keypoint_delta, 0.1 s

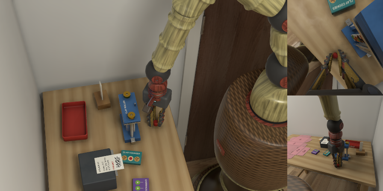R 53 1335 943, 1 100 0, -91 1 40, 17. Camera 1359, 0 78 62, 100 0 0

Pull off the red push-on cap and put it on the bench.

R500500500515501493486501506
